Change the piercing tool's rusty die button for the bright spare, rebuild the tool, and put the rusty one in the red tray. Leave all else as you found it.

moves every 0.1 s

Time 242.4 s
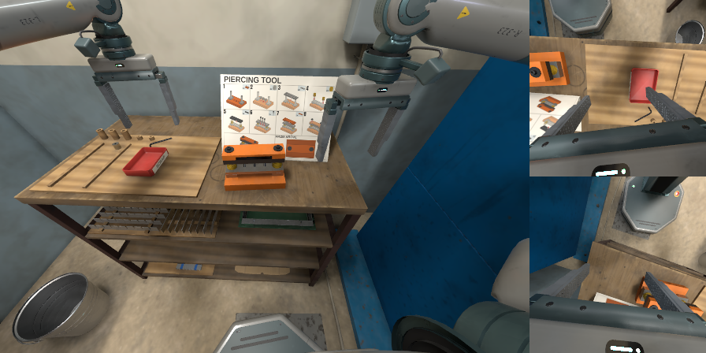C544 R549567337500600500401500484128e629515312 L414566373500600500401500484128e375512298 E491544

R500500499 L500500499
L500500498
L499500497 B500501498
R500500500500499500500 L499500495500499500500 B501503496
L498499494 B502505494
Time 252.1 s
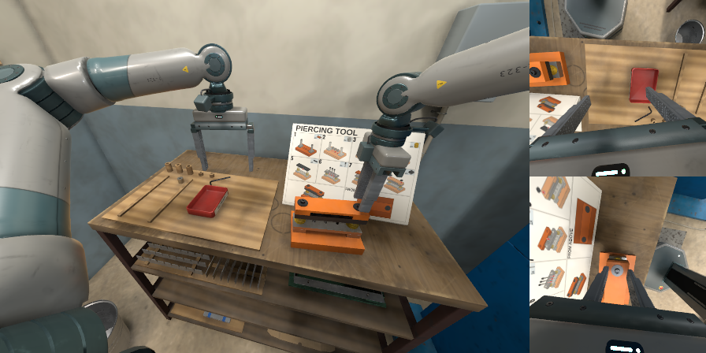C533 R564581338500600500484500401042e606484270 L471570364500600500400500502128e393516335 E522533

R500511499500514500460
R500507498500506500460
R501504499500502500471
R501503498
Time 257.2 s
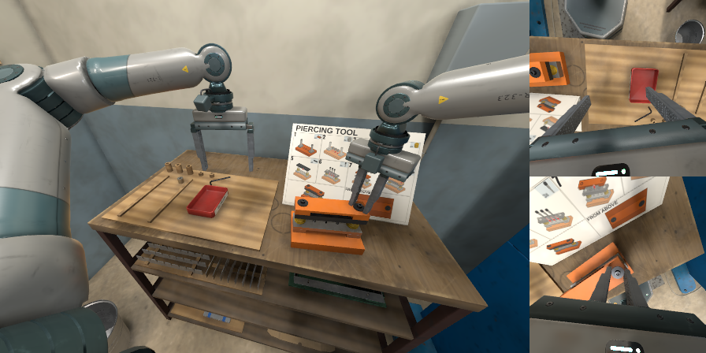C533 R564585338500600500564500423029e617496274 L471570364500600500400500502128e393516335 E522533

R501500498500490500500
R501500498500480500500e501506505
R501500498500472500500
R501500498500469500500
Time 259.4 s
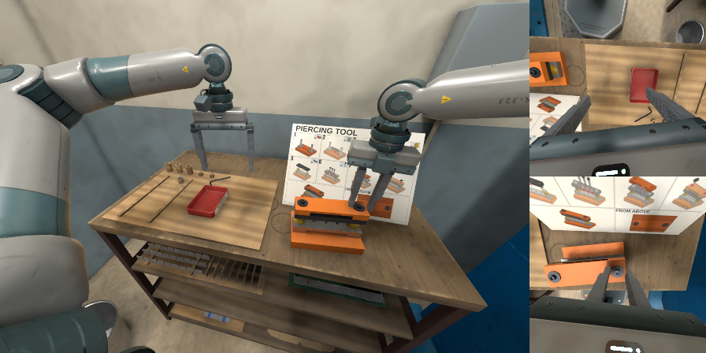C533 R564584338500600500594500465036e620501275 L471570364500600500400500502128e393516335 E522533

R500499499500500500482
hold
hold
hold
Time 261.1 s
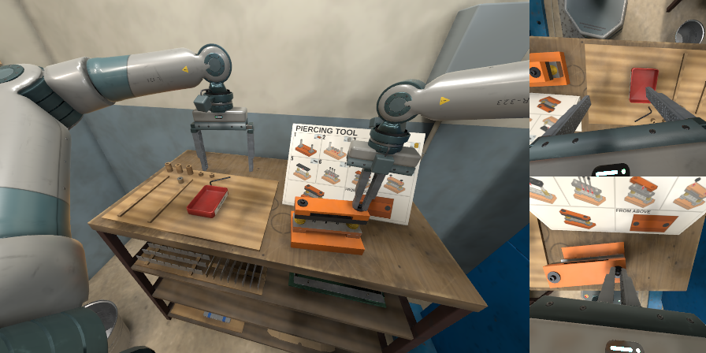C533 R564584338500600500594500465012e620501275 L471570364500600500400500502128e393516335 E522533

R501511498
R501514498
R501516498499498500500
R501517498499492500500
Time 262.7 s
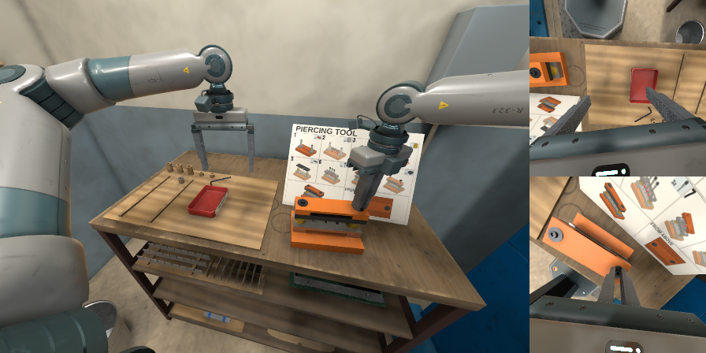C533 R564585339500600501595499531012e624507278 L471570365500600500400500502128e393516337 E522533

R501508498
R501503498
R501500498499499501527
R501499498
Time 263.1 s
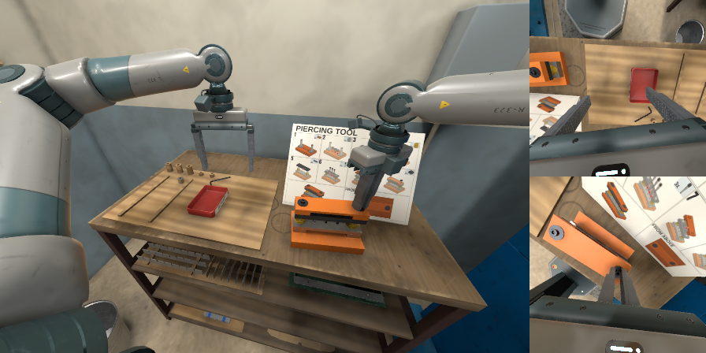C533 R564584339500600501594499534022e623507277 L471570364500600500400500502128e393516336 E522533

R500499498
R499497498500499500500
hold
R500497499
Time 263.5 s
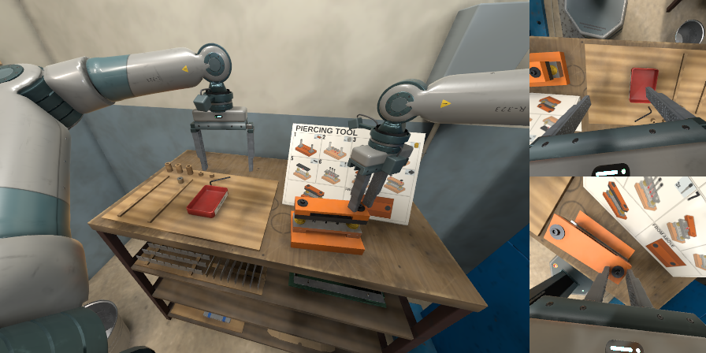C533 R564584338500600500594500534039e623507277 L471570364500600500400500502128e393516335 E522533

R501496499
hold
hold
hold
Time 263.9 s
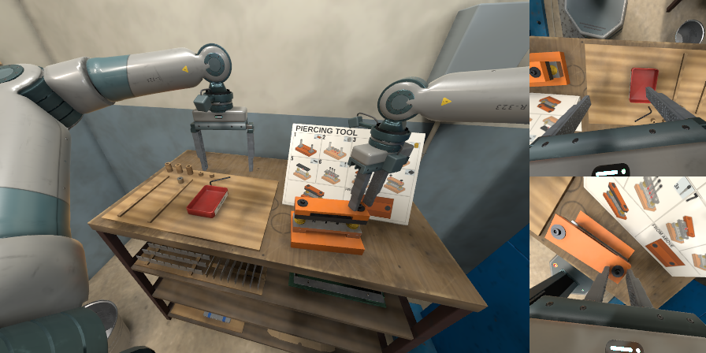C533 R564583338500600500594500535039e623507277 L471570364500600500400500502128e393516335 E522533

hold
hold
R501500499500500500497
hold
hold
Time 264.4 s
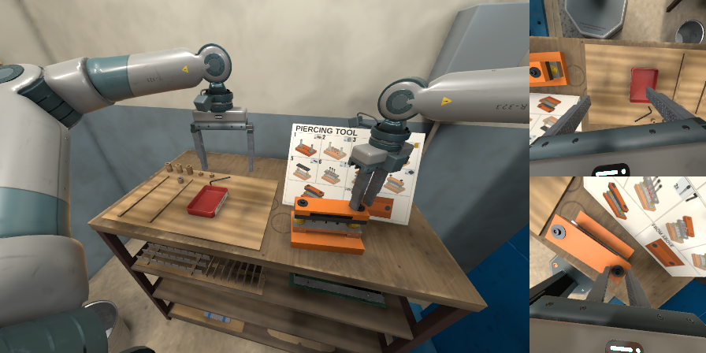C533 R564583338500600500594500535036e623507277 L471570364500600500400500502128e393516335 E522533

R500501499
R500502499
hold
R500501499500500500481
hold
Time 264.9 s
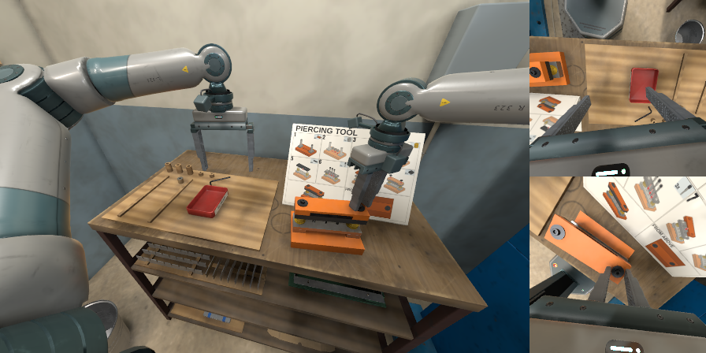C533 R564584338500600500594500535018e623507277 L471570364500600500400500502128e393516335 E522533

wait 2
R501500498
R501502498
hold
R501502499
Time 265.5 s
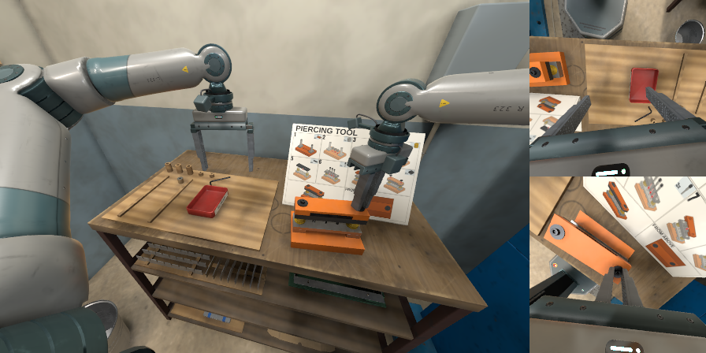C533 R564584338500600500594500535017e623508277 L471570364500600500400500502128e393516335 E522533

hold
R500500499500500500483
hold
hold
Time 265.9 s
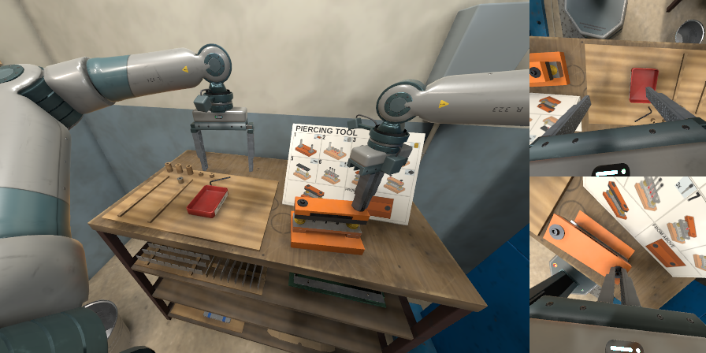C533 R564584338500600500594500535012e623508278 L471570364500600500400500502128e393516335 E522533

hold
R501501499
R501504499
R501508499e498502503
R501512499
R501516499
R501521499500500500500
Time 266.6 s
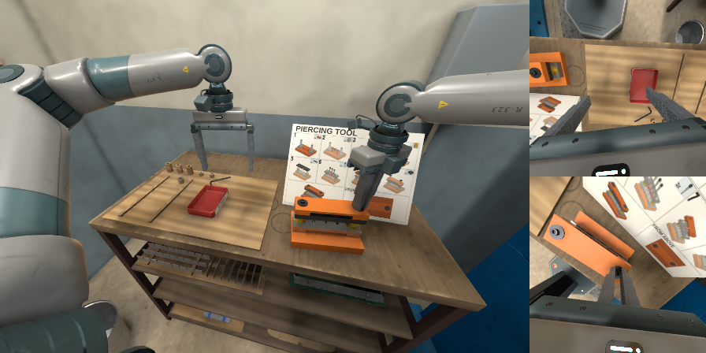C533 R564584339500600500594500534012e623507278 L471570364500600500400500502128e393516336 E522533

R501524499500499500500
R501525499499492500500
R501525499499485500500
R501525499498478500500
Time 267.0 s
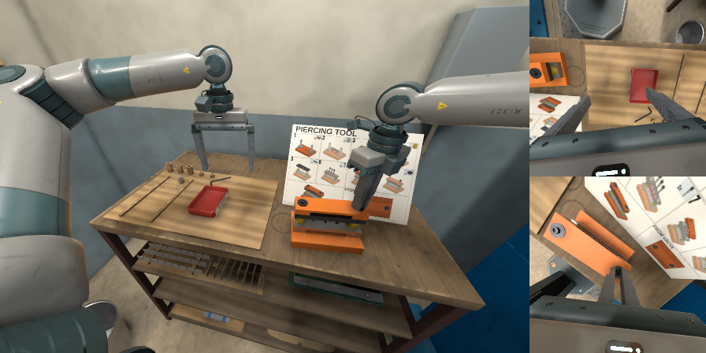C533 R564585340500600501593499537012e624508279 L471570365500600500400500502128e394517337 E522533

R501525499499474500500
R501525499499473500500
R501525499499472501500
R501525499498472501500
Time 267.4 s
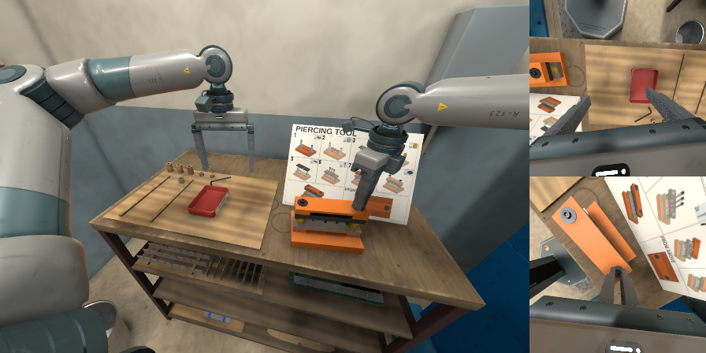C533 R564585340500600501579499562012e625510280 L472570365500600500400500502128e394517337 E522533

R501525499498472500500e503517508
R501525499499473500500e503517508
R501525499499474500500e503515507
R501525499499481500500
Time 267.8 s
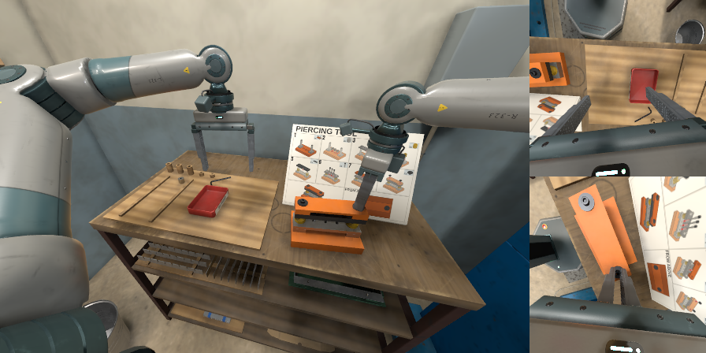C533 R564585340500600501559499581012e626513280 L472570365500600500400500502128e394517337 E522533

R501524499
R501519499
R501512499
R501506499
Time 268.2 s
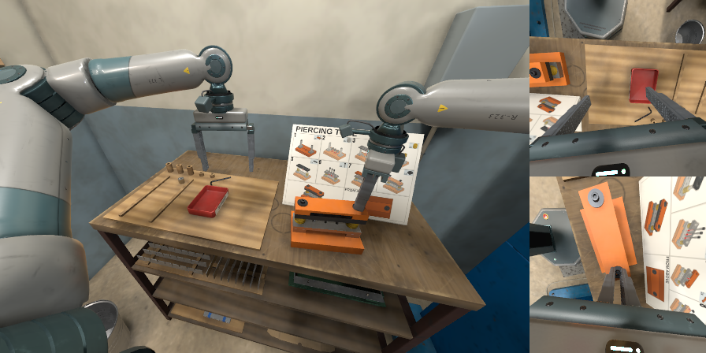C533 R564585340500600501551499586012e626513280 L472570365500600500400500502128e394517337 E522533

R501500499499499500527
R501499499
hold
hold
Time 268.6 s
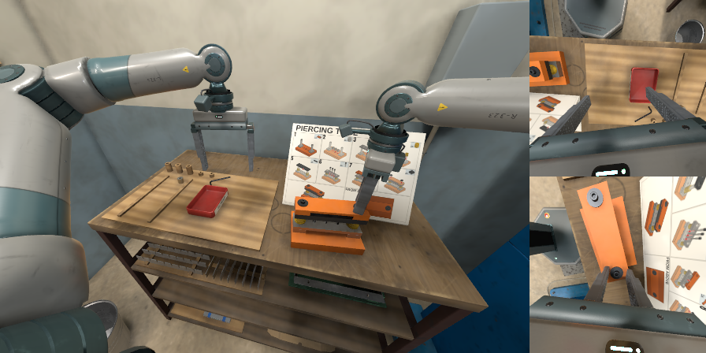C533 R564585339500600500550500587039e625513279 L471570364500600500400500502128e393516335 E522533

hold
R500497498
R500496499
hold
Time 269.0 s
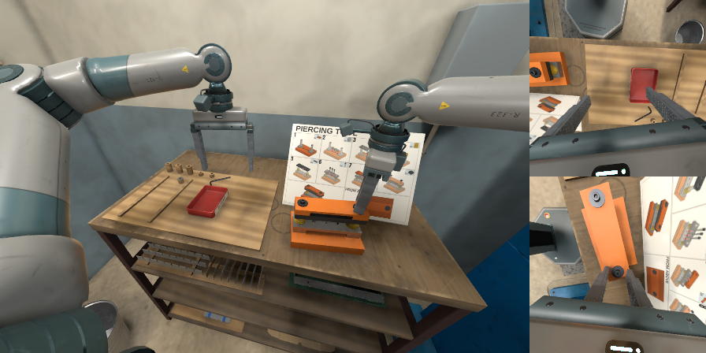C533 R564584338500600500550500587039e625512279 L471570364500600500400500502128e393516335 E522533

hold
hold
hold
hold
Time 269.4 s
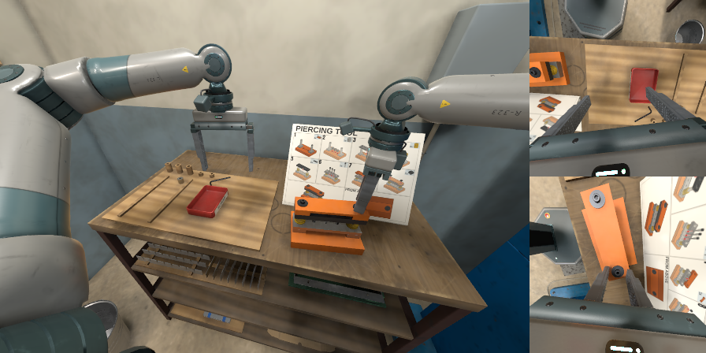C533 R564583338500600500550500587039e625512279 L471570364500600500400500502128e393516335 E522533

L505500492500515500460
R501500499500504500500 L510500485500531500460
R501500498500522500500 L516499477500547500460e508503506
R501499498500543500500 L518500474500554500460e510503507
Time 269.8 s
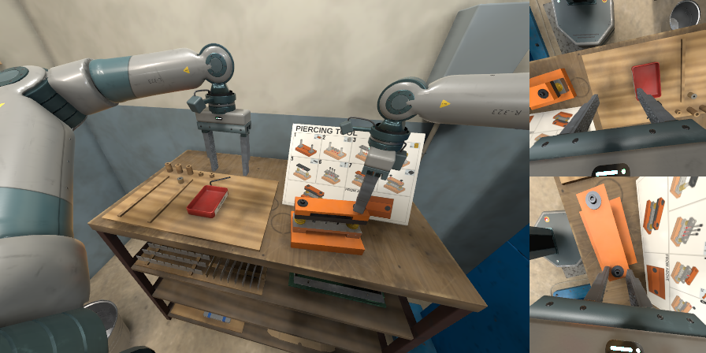C533 R564583338500600500558500581039e625512279 L474570360500600500405500533086e394517336 E522533

R501499498500561500500 L517503477500549500460
R500499498500570500500e489479495 L513507481500538500471
R500499499500574500500 L508507488500524500500
R500499499500575500500
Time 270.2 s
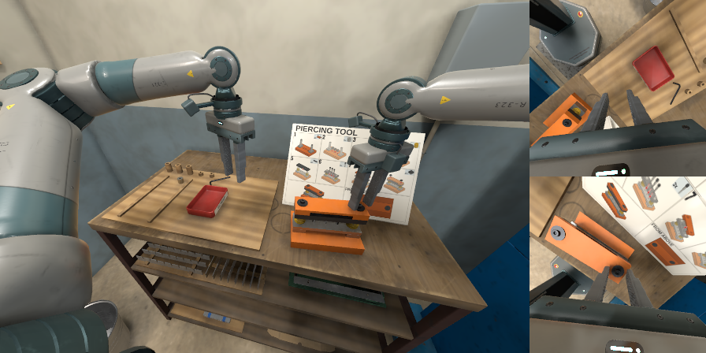C533 R563583338500600500597500523039e622506277 L478572355500600500426500567042e396518338 E522533

R501499499500576500500e485476495
R501500499500576500500
R501500499500576500500
R501500499501575500500
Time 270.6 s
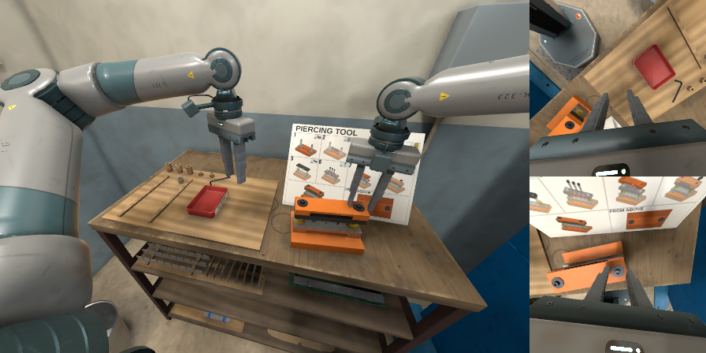C533 R564583338500600499584500446039e618499275 L478572355500600500427500569042e396518338 E522533

R501499499500575500500e478474494
R501500498500575500500
R501502498500576500500
R500505499500572499500
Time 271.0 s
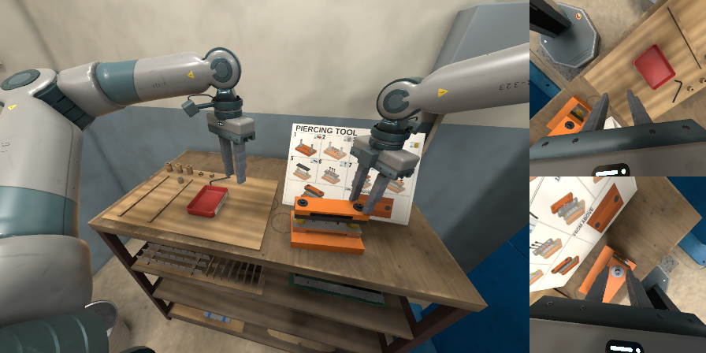C533 R564583338499600500521500402039e612490272 L478572355500600500427500569042e396518338 E522533

R501505499500554499500
R501504499500532500461
hold
hold
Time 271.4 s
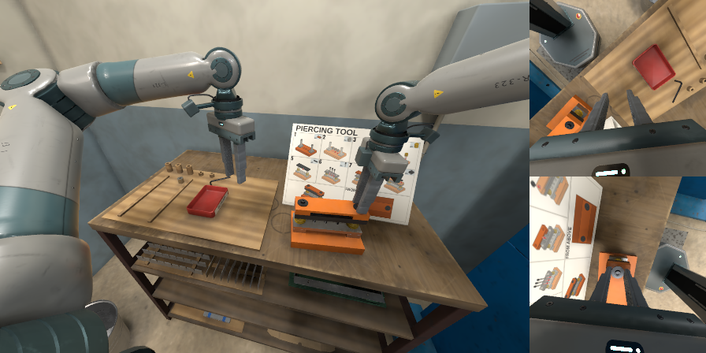C533 R564585338500600500485500401029e608486271 L478572355500600500427500569042e397518338 E522533

hold
R501500499500496500500
R501500498500477499500
R501500498500454500500
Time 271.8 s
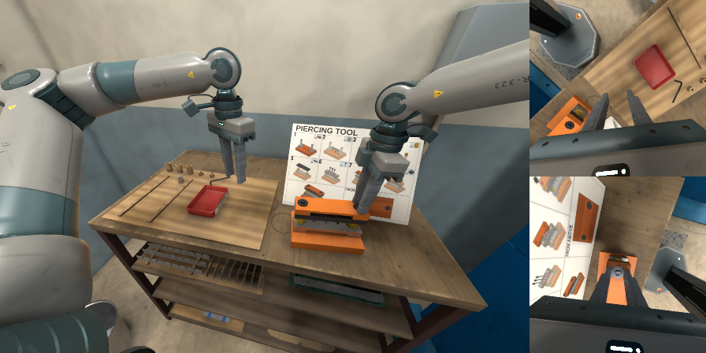C533 R564585338500600500494500400029e608486271 L478572355500600500427500569042e397518338 E522533

R501500498500435500500
R501500499500426500500e523528510
R501500499500422501500
R501500499500421501500
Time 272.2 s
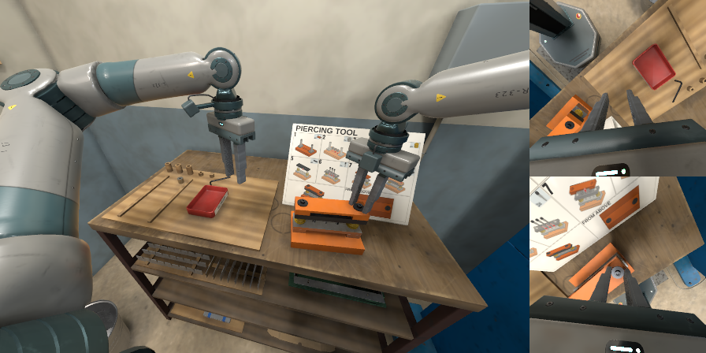C533 R564585338500600500564500424029e615494274 L478572355500600500427500569042e396518338 E522533

R501500499500421501500e518529510
R501500499501421501500
R501500499501421500500
R501500499501420500500
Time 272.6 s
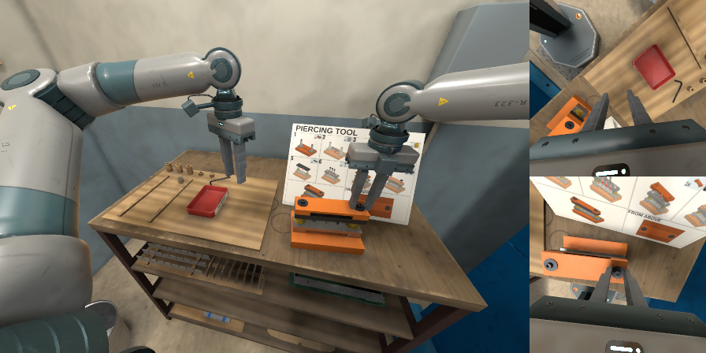C533 R564584338500600500599500486029e620502276 L478572355500600500427500569042e396518338 E522533

R501500498500420500500e511526510
R501500498500420500500
R501500498500421500500
R501500499500421501500e507524509
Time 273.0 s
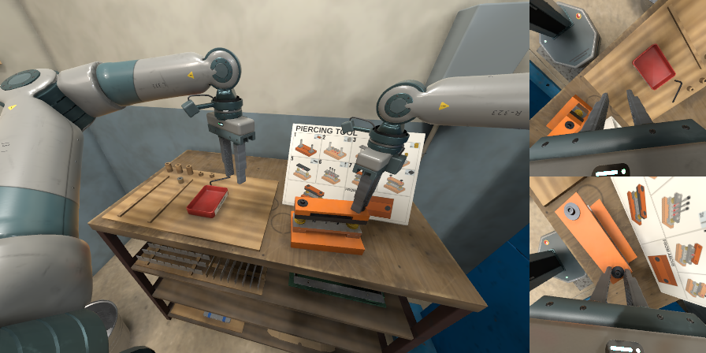C533 R564585338500600500577500564029e624510278 L478572355500600500427500569042e396518338 E522533

R501500499500421501500
R500500499500420500500
R500500499500420500500e504521509
R500500499500420500500
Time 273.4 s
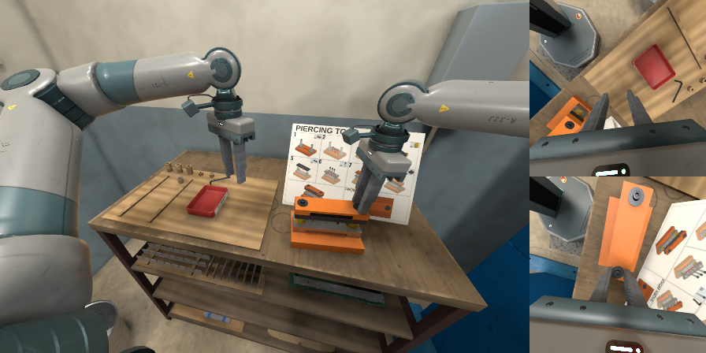C533 R564584338500600500504500600029e627517280 L478572355500600500427500569042e396518338 E522533

R500500499500421500500
R500500498500421500500e502520508
R500500498500421500500
R500500498500420500500
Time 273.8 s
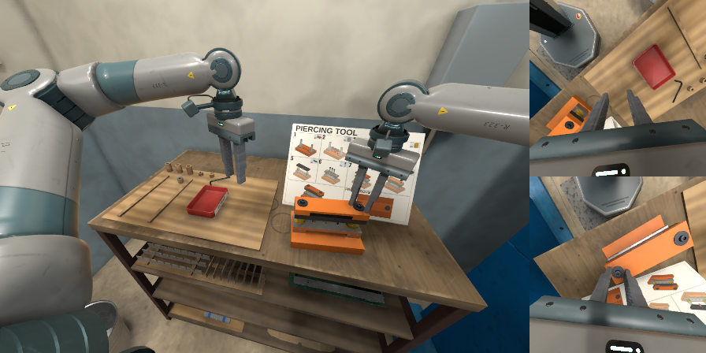C533 R564584338500600500429500570029e628522282 L478572355500600500427500569042e396518338 E522533

R501500498500420500500e501518507
R501500498500424500500
R501500498500444500500
R501500498500466500500
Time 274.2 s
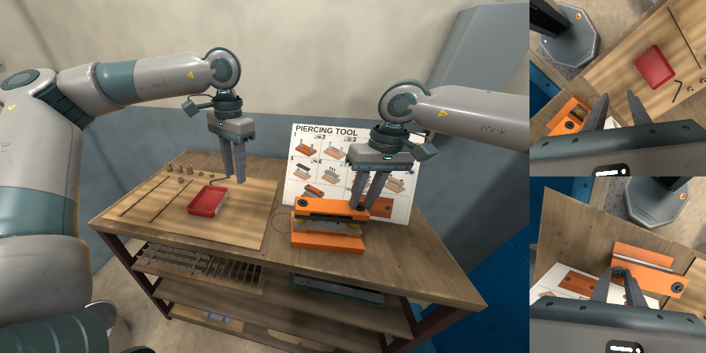C533 R564584338500600500400500494029e629527283 L478572355500600500427500569042e396518338 E522533

hold
hold
hold
hold
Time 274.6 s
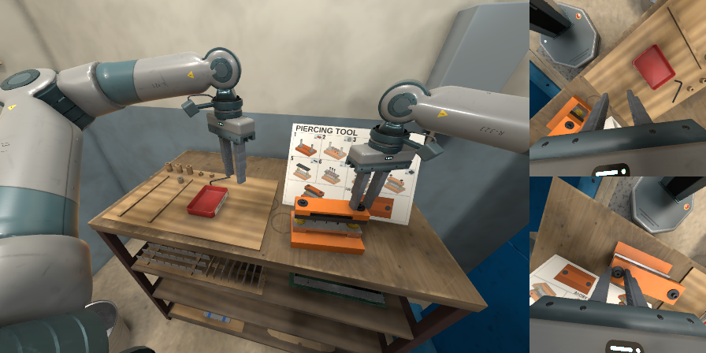C533 R564584338500600500401500485029e629528284 L478572355500600500427500569042e396518338 E522533

hold
hold
L501499498
L501499497
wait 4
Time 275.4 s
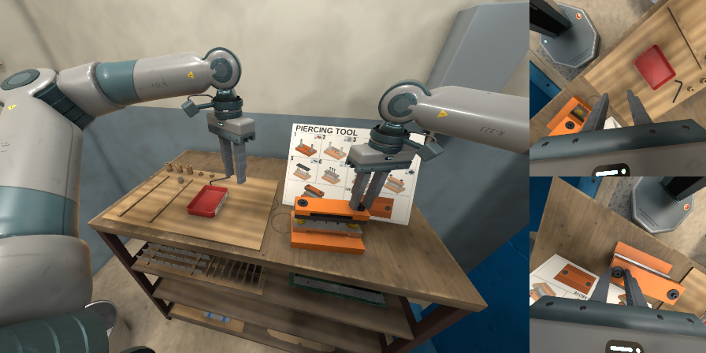C533 R564584338500600500401500485029e629528283 L478572354500600500427500569042e396518338 E522533

R501500498500501500511
hold
hold
L501499499
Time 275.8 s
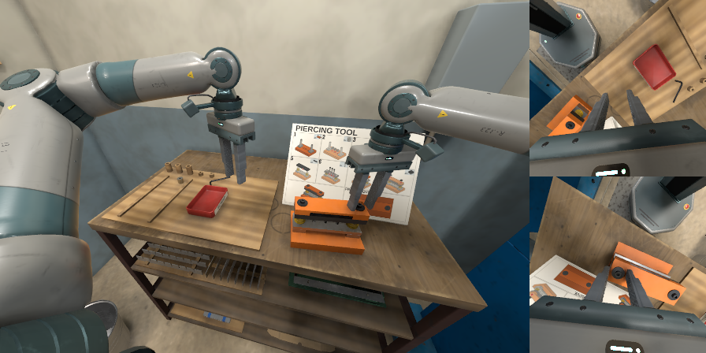C533 R564585338500600500401500486040e629528284 L478572354500600500427500569042e396518338 E522533

R500499499500513500500
R500499499500535500500
R500499499500556500500e496487499
R500499499500570500500
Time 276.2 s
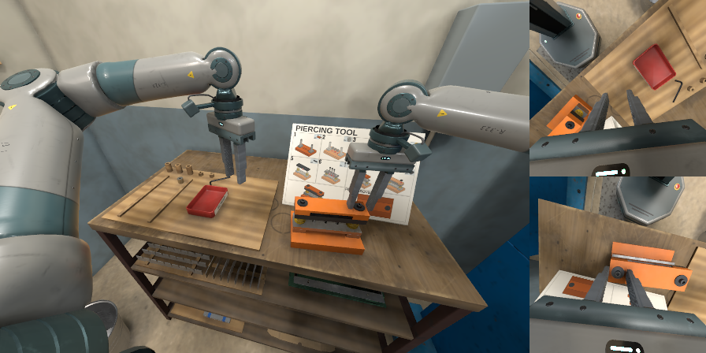C533 R564585338500600500401500512040e628527283 L478572354500600500427500569042e396518338 E522533

R501499499500576500500
R500499498500578500500e495482496
R501499498500579500500
R501499498500580500500
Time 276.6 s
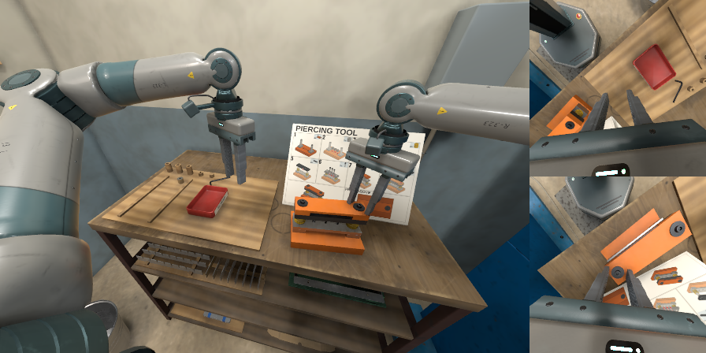C533 R564584338500600500448500586040e627521282 L478572354500600500427500569042e396518338 E522533

R501499498500580501500e494480495
R500499499500580501500
R500499499500579500500
R500499499500579500500
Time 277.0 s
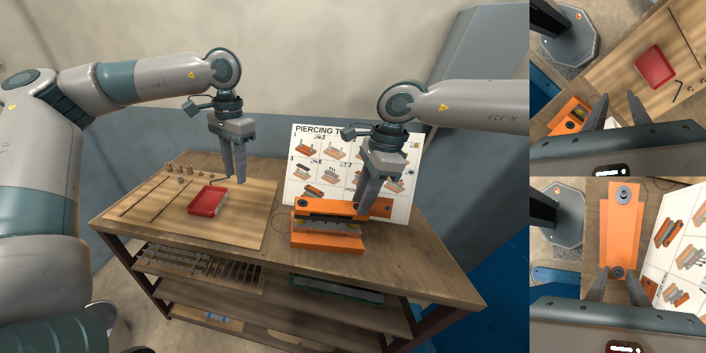C533 R564584338500600499529501596040e626515280 L478572354500600500427500569042e396518338 E522533

R500500499500579500500e490478495
R501499499501580500500
R501499499501580500500
R501499498500580500500
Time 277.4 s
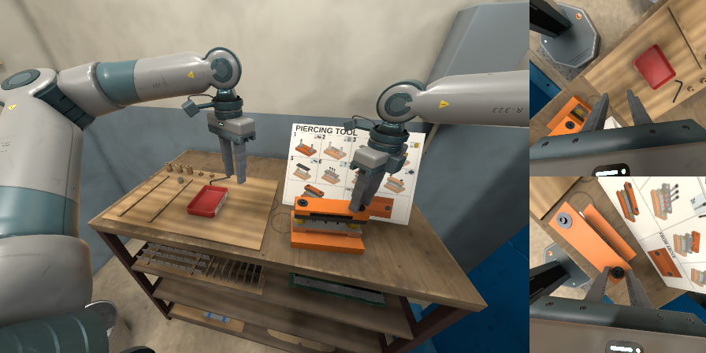C533 R564584338500600500591500542040e624508278 L478572354500600500427500569042e396518338 E522533

R501499498500579500500e486476495
R501500499500579500500
R500499499500579500500
R500499499500580500500
